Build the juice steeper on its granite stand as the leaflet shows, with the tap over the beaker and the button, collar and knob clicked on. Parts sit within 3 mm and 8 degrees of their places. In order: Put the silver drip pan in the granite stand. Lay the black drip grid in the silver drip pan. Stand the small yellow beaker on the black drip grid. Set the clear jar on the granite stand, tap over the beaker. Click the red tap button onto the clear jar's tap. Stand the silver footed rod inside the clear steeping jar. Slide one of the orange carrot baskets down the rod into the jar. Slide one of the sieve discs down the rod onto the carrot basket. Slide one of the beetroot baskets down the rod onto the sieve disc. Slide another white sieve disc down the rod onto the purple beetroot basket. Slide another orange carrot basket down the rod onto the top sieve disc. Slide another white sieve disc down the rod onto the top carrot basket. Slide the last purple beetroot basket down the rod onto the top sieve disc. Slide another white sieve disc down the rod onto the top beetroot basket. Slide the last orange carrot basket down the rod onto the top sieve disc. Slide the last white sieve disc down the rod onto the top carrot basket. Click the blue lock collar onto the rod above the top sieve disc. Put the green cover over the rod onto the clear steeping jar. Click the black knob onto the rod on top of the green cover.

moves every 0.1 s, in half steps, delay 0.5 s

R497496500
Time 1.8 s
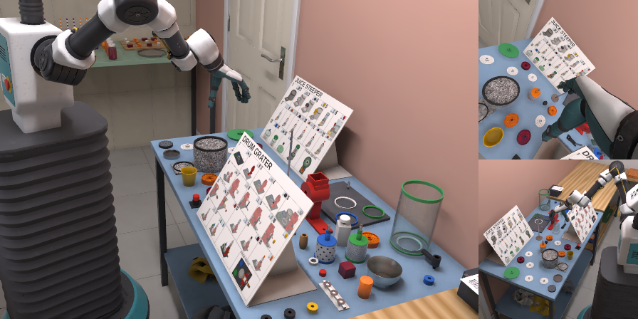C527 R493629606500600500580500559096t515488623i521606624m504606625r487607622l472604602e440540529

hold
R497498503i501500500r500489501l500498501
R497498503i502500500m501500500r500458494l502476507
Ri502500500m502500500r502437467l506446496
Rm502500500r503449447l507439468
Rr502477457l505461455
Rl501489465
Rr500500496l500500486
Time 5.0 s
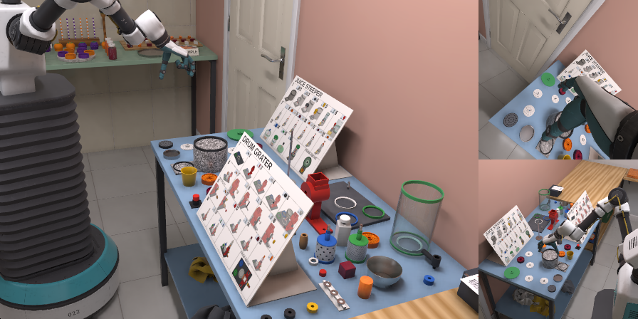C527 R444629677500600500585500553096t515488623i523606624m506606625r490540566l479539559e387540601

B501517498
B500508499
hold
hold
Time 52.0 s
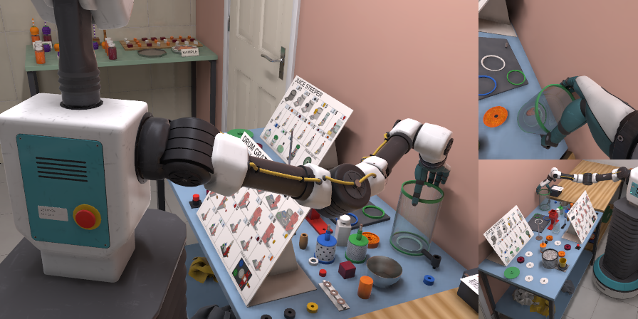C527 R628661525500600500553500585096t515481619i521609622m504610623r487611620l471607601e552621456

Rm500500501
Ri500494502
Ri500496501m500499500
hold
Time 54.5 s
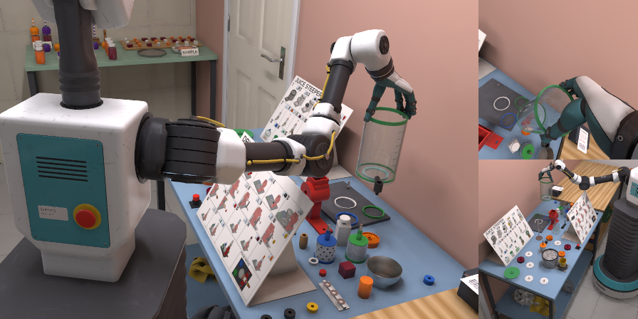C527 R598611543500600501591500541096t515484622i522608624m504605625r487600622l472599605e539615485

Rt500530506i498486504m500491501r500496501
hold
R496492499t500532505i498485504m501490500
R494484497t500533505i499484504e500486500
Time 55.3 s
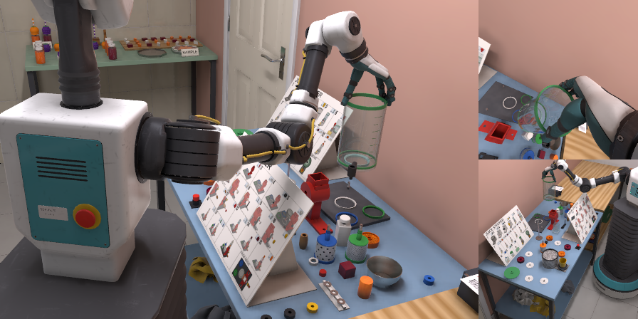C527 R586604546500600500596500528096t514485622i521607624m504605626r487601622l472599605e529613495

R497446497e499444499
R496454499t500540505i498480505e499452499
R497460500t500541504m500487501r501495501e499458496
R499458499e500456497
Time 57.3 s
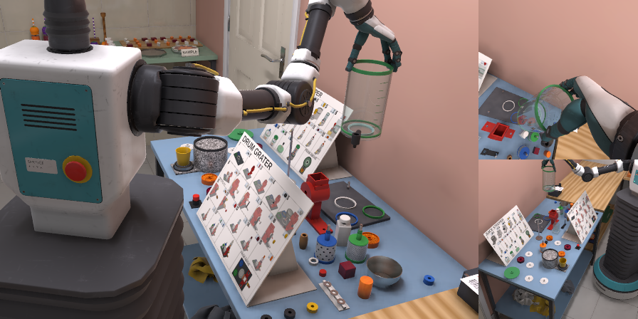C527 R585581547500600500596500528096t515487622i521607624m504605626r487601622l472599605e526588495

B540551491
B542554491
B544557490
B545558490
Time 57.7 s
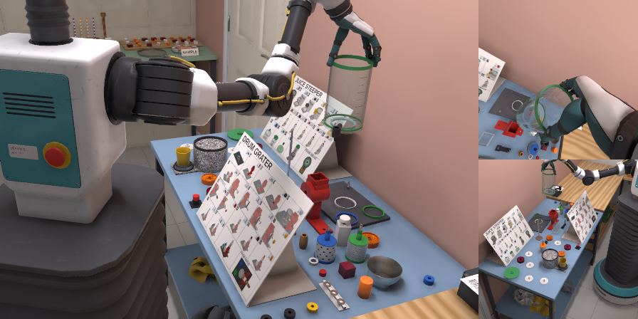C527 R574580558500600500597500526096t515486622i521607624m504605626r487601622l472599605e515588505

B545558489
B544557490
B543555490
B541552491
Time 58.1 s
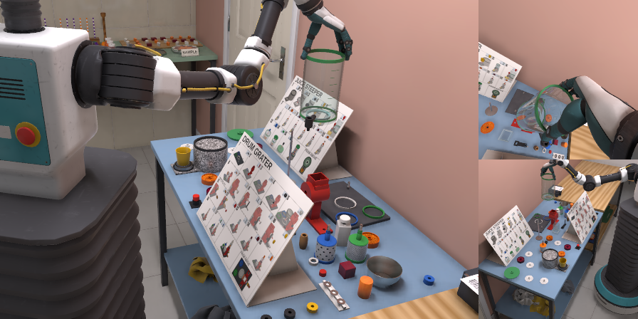C527 R558581573500600500597500524096t515486622i521607624m504605626r487601622l472599605e499588522

B538549492
B535546492
B530539493
B526534494
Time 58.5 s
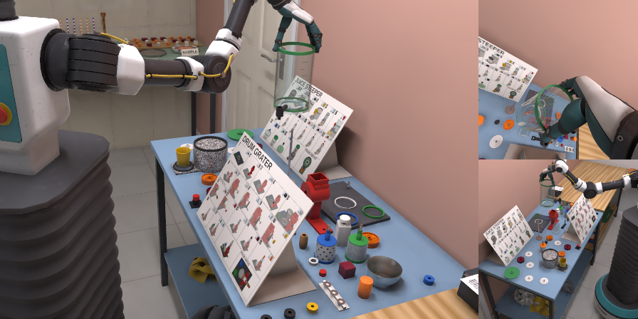C527 R540581592500600500598500521096t515486622i521607624m504605626r487601622l472599605e480588541

Rt498545503i498477505r502493501 B522528495
B516521496
B511514497
hold
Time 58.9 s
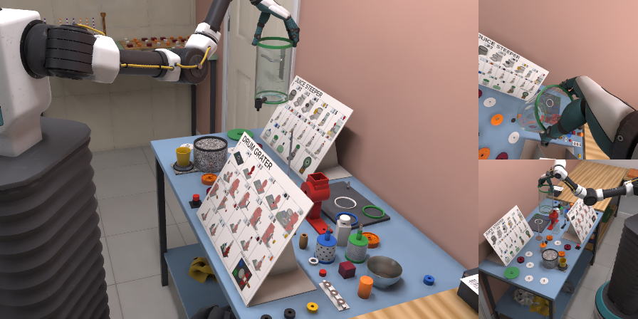C527 R526581607500600500598500518096t515486622i521607624m504605626r487601622l472599605e465588559

hold
hold
hold
hold
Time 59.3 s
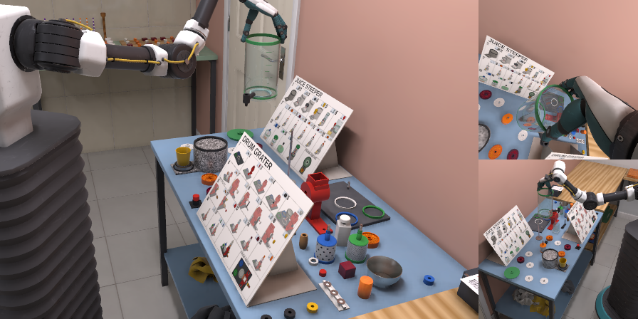C527 R519581615500600500599500517096t514486622i521607624m504605626r487601622l472599605e456588569

hold
hold
hold
hold
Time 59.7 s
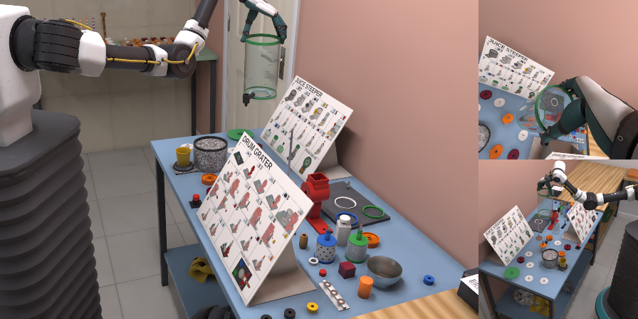C527 R520581615500600500599500517096t514486622i521607624m504605626r487601622l472599605e455588570

R490508504500504500500
R477522517500510500500
R461540529500518500500
R451552536500524500500t499544503r502492501
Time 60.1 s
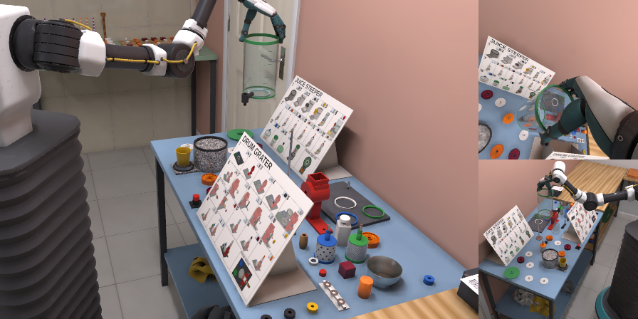C527 R519581616500600500599500517096t514486622i521607624m504605626r487601622l472599605e454588571

R444564540500530500500
R441568540500534500500
R437572541500538500500
R436570540500538500500
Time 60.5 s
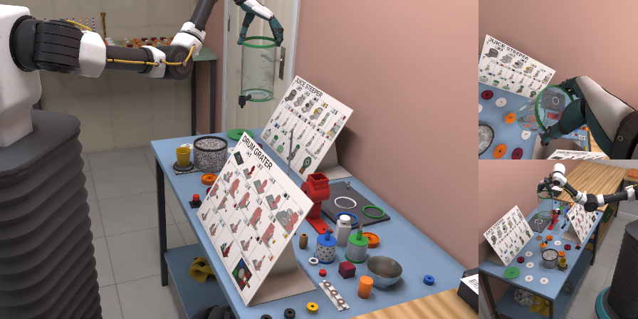C527 R516584618500600500599500512096t514486622i521607624m504605626r487601622l472599605e453589571

R436570540499538501500
R434568538499536501500
R434570538500534500500
R436570537500530500500
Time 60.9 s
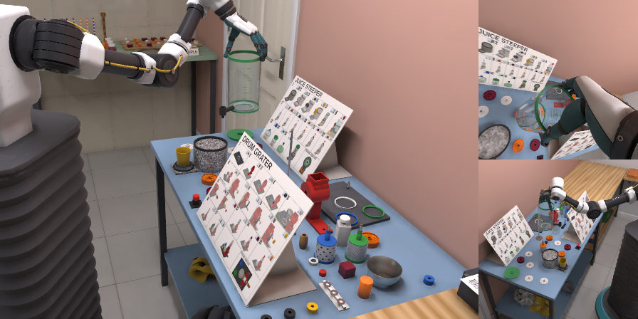C527 R505599626500600500599500489096t514486622i521607624m504605626r487601622l472599605e443597576

R444564531501524501500
R451558525501518501500
R467546515501512499500
R481530507
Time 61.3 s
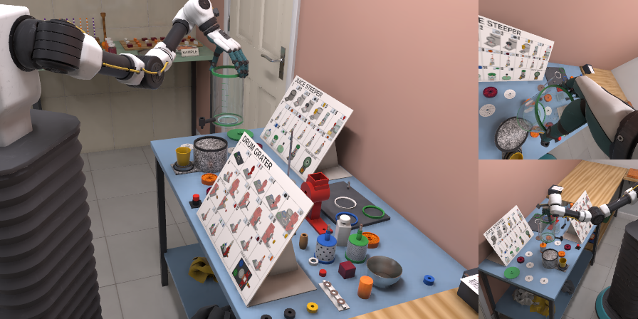C527 R492614635500600499593500463096t514486622i521607624m504605626r487601622l472599605e432600582

R491514503500502500500
R496500499t500543504i498478505m501482501r501492501
hold
R497494497
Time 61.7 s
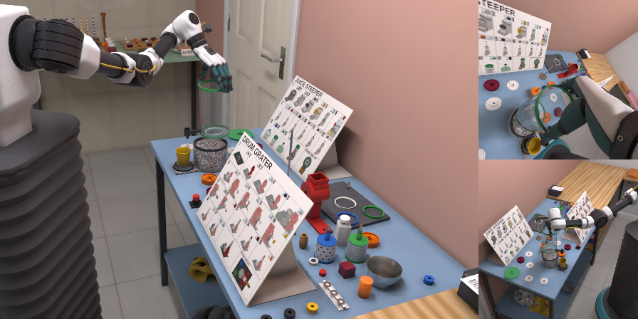C527 R481629641500600500586500449096t514486622i521607624m504605626r487601622l472599605e423600585

hold
R497504500499500504500
R499514501496500507500
R499518499
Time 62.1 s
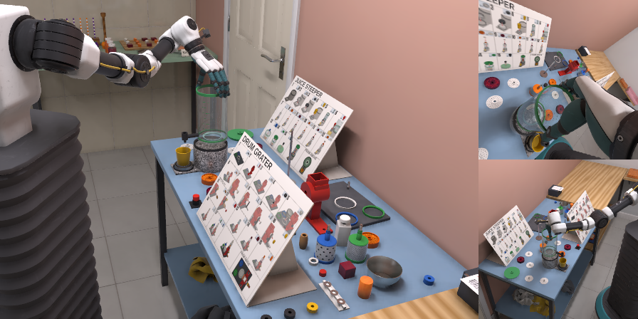C527 R480632642500600500585500447096t514486622i521607624m504605626r487601622l472599605e422600585

R499514499
R497512497
R496510499
hold
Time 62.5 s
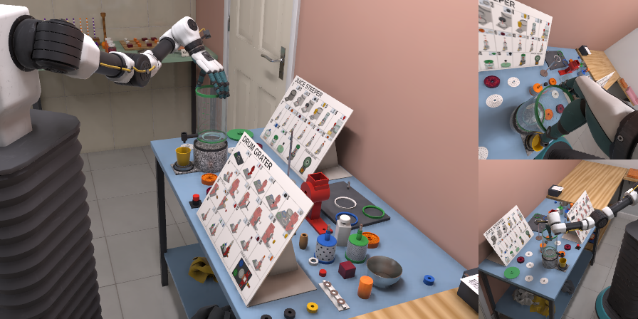C527 R480634643498600499585501447096t514486622i521607624m504604626r487600622l472599605e422600586

R497498497
hold
hold
R497500497t500522505i499490503m500492501r501496501
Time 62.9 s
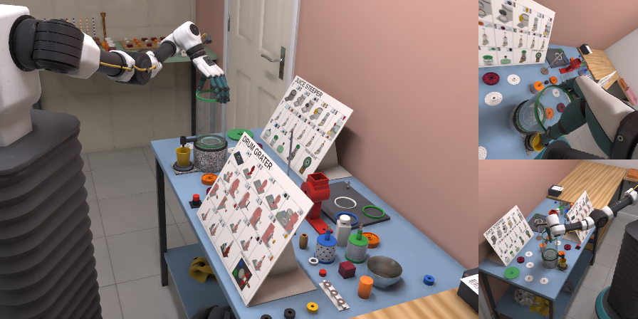C527 R480638643497600498585501447096t514485622i521607624m504604626r487600622l472599605e422598586

Rt500501500i500499500m500500501r500500501
Rt500498499i500502499m500502499r500502500l500502499
Rt500496498i500504498m500504498r500504500l500503498
Rt500492495i500510494m500511493r500513494l501508495
Rt500493495i500508495l501508495
Rt498497497r500511494l500509494
Rt502500500i500501499m500502499l499507495
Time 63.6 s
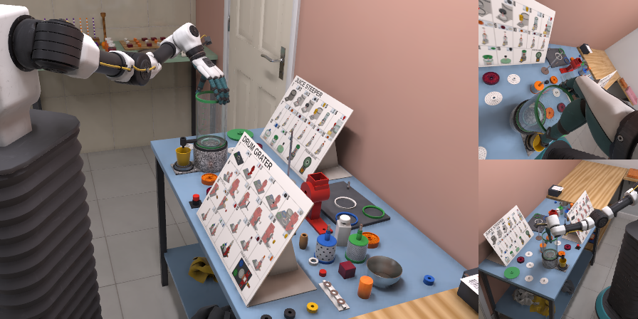C527 R480638643497600498585501447096t514484622i521607624m504605626r487601623l472599605e422599586

Rt501502501
Rt501501501
Rt500501500
Rt498500500
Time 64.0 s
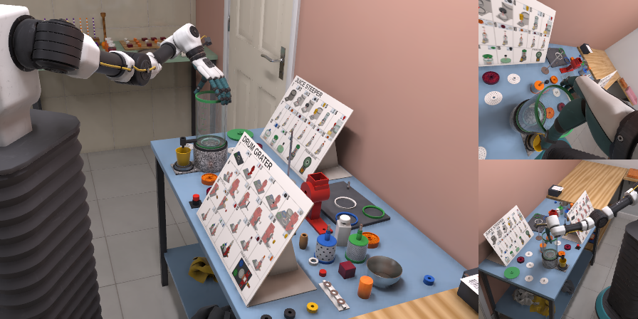C527 R480639643497600498585501447096t514476617i521615619m504614620r487611618l473607600e422599586

Rt501500500
Rt501500500
Rt501500500
hold
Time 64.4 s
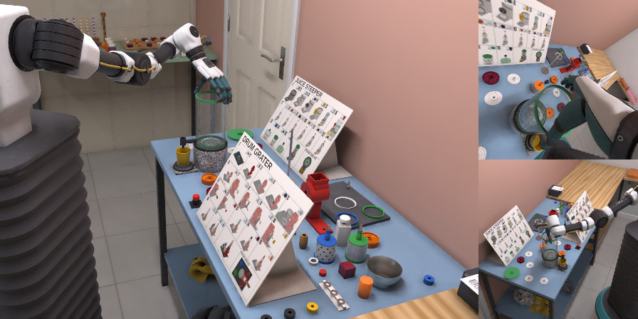C527 R480639643497600498585501447096t515477618i521616618m504616619r487617616l472614596e422599586

R497486497
R497468497
R497456497
R497454497
R497466497
R497482497
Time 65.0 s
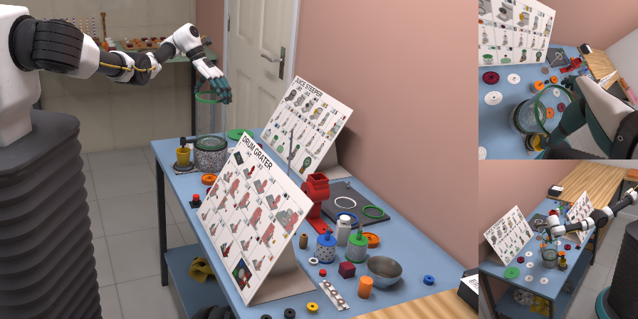C527 R480639643497600498585501447096t515478618i521616618m504616619r487617616l472614595e422599586

hold
hold
hold
Ri500499501m500499500
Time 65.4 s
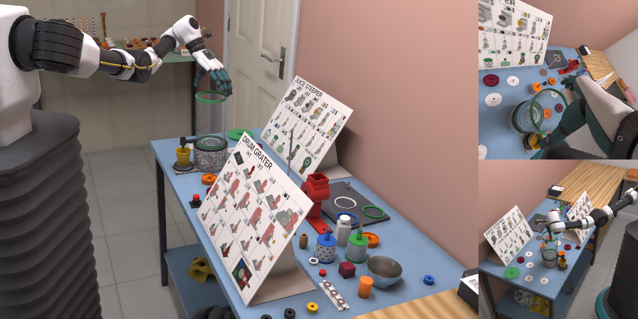C527 R480631643497600498585501447096t515478618i521616618m504616619r487617616l472614595e423597586

Rt500502501i498497502m500483502r500491503l500499501
Rt500506503i496493504m500448491r500464502l501479510
Rt500509505i495491505m502434467r502430476l504444505
Rt500509505m502452458r503436456l507430477
Rt500505503i498495502m502479468r503465452l505451457
Rl503481463
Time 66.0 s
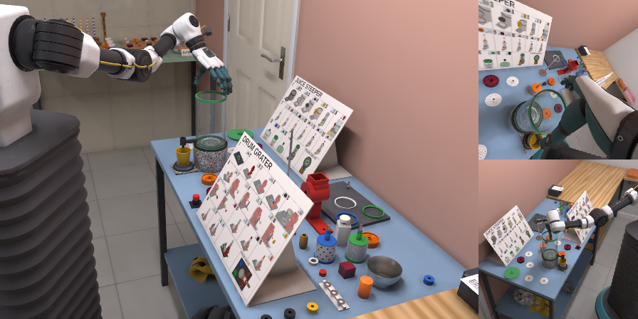C527 R480630642497600498585501447096t515478618i521616618m504615619r487617616l472614595e423597587

Rm500498494l500498482
Rm500499496r500501497
Rr500500498l500501497
Rl501500498
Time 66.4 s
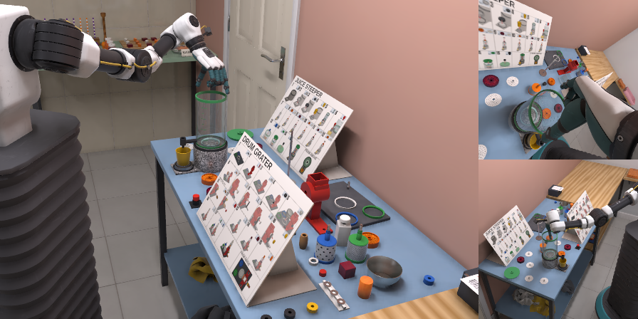C527 R480630642497600498585501447075t515487623i516607623m506547585r489543585l477546589e423597587

hold
Rl501500499
hold
hold
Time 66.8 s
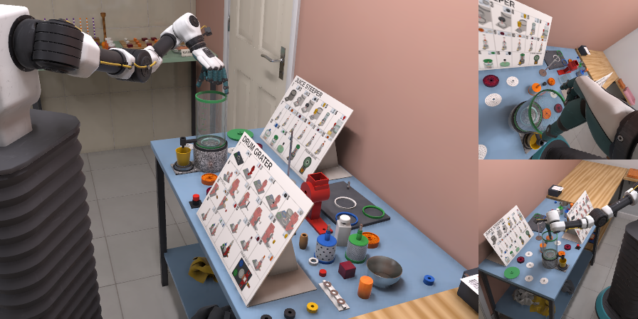C527 R480630642497600498585501447072t515488623i515605624m506544575r490541567l478539561e423597587

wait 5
R504478493500492500500t500509502i500488502
R512462486501482501500t500514502i500483502
R522456471501468501500t500514501i500485501
R528466457501456501500i500489500
R532486438501450501500i499490500
R530508424501448501500i500489500
R521538416501456501500t500502498i500489500
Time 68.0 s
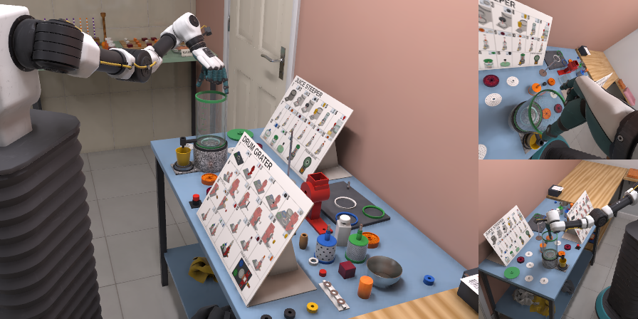C527 R480629642497600498586501449069t515489623i515602625m506544575r490540566l479539560e423597586

R509558414503468503500t500508500i500493500
R499576415503482503500t500511500i500494500
R492582419t500511500
R484584423500502503500t500510500
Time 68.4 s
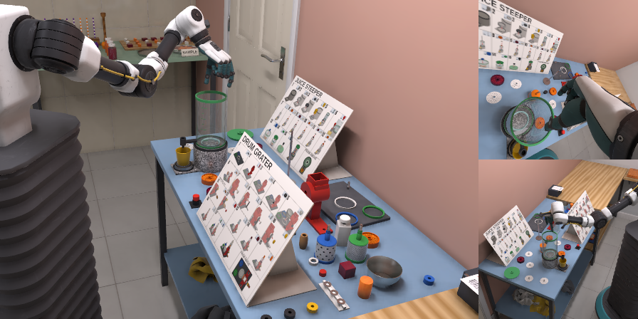C527 R486623634496600498597503475044t515505626i515584626m506544574r490540566l479539560e428608579

R480584425500508503500t500502500i500498500
R475584425501514504500t500508499i501489498m500500499r500500499l500500499
R470584426501516504500t500503500i500499500m501500500r500501500l501500500
R466584424500520503500t500510498i500492498m500500499l500500499
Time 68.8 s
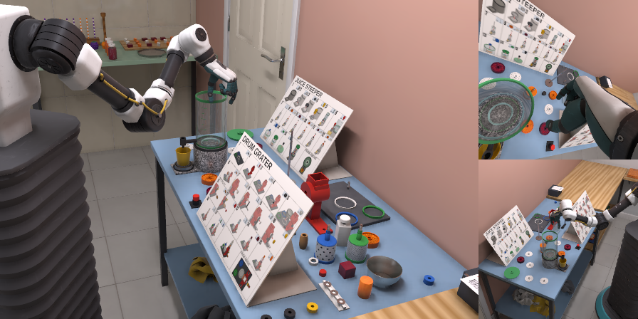C527 R490635617495600498600505499033t515511625i515573626m506543574r490540566l479539560e435627557

R463580424501524501500t500501500i499505500m500500501r500500501l500500501
R459578423501528501500i499504500
R456576423501530501500
R456570428500530503500
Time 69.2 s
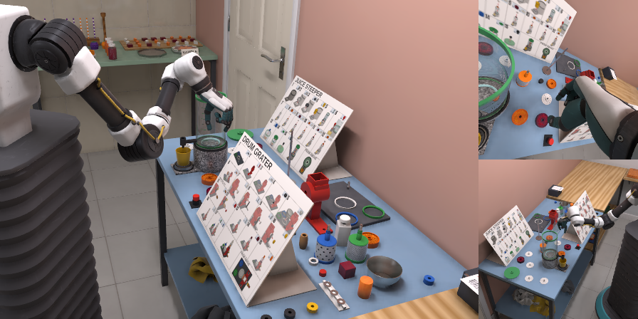C527 R487653601493600499600507495022t515519625i516569625m506543574r490540566l479539559e436637536

R459566437500528503500
R471554458501518501500
R482544478500510500500
R493524493
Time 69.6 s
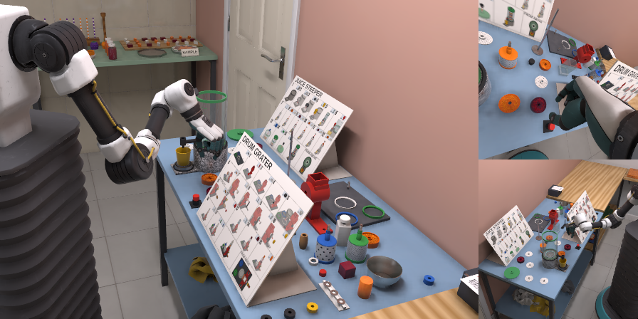C527 R479671585491600502597509478016t515524624i515568625m506543574r490540566l479539560e431643517

hold
hold
hold
hold
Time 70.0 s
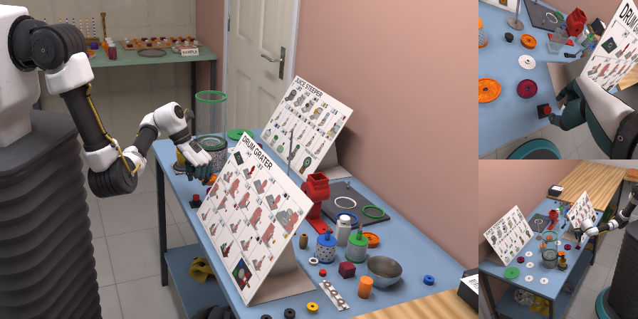C527 R472685572491599505591510461018t515523624i515570625m506543575r490540566l479539560e423645506

hold
R501498504
hold
hold
hold
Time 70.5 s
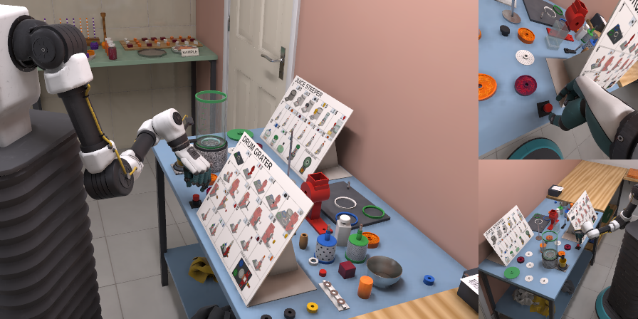C527 R471688571491599504591510459018t515523624i515570625m506543575r490540566l479539560e422646505

R497508503
R497522503
R497530500
R497530500
R497526500
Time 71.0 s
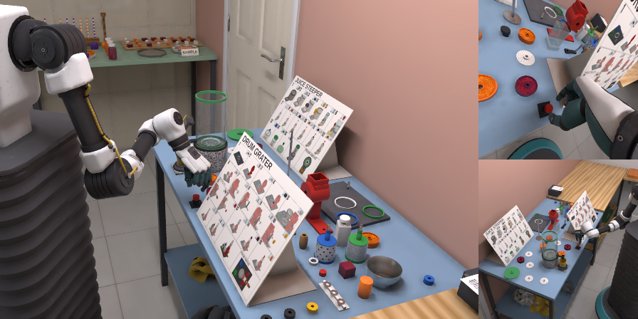C527 R472688572491599504591510460018t515523624i515570625m506543575r490540566l479539560e422646505

R499520501
R499510501
hold
hold
